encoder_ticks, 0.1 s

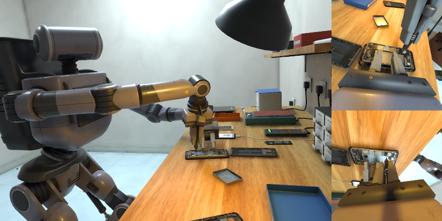R joints 90 -4 -86 26 104 -92 -87, 572 -24 71, -14 26 -96, -88 -47 1, 13. L joints 57 11 -40 51 -87 66 -67, 608 20 25, 15 -86 -49, -99 -17 0, 28. Torso joints 227. Camera 729 -835 339, -30 94 -18, 95 29 -9
3076,1998,1068,2349,3230,1006,1061,13,2697,2174,1589,2631,1056,2799,1282,28,227

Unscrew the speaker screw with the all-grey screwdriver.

3081,2035,1072,2424,3224,1026,1165,3,2697,2172,1585,2623,1051,2800,1281,28,227
